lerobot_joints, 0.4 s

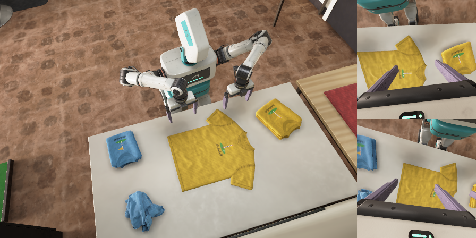R joints 153 29 -123 85 -39 101 -135, 401 -182 285, 0 0 -100, 0 100 0, 128. L joints 143 25 -114 85 -44 98 -128, 421 131 246, 0 0 -100, 0 100 0, 128. Torso joints 201. Base. Camera 988 -359 1344, -48 12 -87, 37 93 -7
{"right_j1.pos": 153.4, "right_j2.pos": 29.4, "right_j3.pos": -122.5, "right_j4.pos": 84.9, "right_j5.pos": -38.7, "right_j6.pos": 101.3, "right_j7.pos": -135.3, "right_grip.pos": 100, "left_j1.pos": 143.2, "left_j2.pos": 25.1, "left_j3.pos": -114.1, "left_j4.pos": 84.8, "left_j5.pos": -43.7, "left_j6.pos": 97.7, "left_j7.pos": -127.7, "left_grip.pos": 100, "t1.pos": 200.6, "forward.pos": 0.0, "left.pos": 0.0, "turn_left.pos": 0.0}

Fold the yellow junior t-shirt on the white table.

{"right_j1.pos": 153.3, "right_j2.pos": 29.2, "right_j3.pos": -122.5, "right_j4.pos": 84.8, "right_j5.pos": -38.7, "right_j6.pos": 101.3, "right_j7.pos": -135.3, "right_grip.pos": 100, "left_j1.pos": 143.3, "left_j2.pos": 25.4, "left_j3.pos": -114.1, "left_j4.pos": 84.9, "left_j5.pos": -43.7, "left_j6.pos": 97.6, "left_j7.pos": -127.7, "left_grip.pos": 100, "t1.pos": 200.6, "forward.pos": 7.1, "left.pos": -0.6, "turn_left.pos": -5.7}
